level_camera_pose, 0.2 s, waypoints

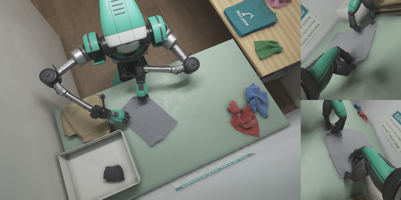R -213 1177 241, 7 100 1, 100 -7 -3, 47, tips 14 16 123, 22 78 126, 3 78 126, -12 76 121, -28 79 110. L -95 1190 381, -1 100 -7, -10 7 99, 1, tips 17 -42 122, 22 -57 126, 4 -58 126, -13 -53 122, -28 -53 109. Base. Camera 1206, -2 96 29, 100 2 0
R447794310507600501600493497047t500500500i500500500m500500500r500500500l500500500 L476797345499600493490507599001t500500500i500500500m500500500r500500500l500500500 B500500500

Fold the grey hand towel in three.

R445794310507600501600493497048t501499501i500501500m500501500r500503500l501501500 L477798346499600495490505599000t502472485i498519492m500511495r500502499l500499500 B500501500
